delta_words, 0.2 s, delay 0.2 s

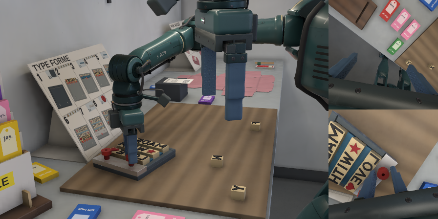R -91 365 815, 0 100 0, 29 0 -96, 32. L 74 142 503, 0 100 0, -14 0 99, 110. Base. Camera 430, -1 30 95, 100 3 0

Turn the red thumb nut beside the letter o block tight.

R right 0 ccw 8 close 17 L right 0 B500500500
